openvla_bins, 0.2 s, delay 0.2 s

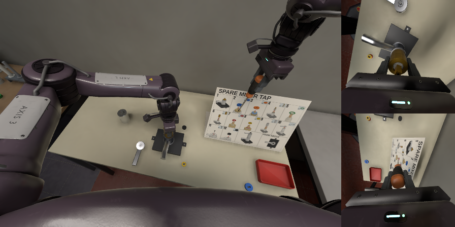R 320 -106 500, 0 57 82, -3 -82 57, 29. L -10 82 664, 0 57 82, -16 -81 56, 46. Base. Head 0 55. Camera 734, 0 -57 -82

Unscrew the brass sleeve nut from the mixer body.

128 128 128 128 128 128 0 128 128 128 128 83 63 84 128 128 128 128 128
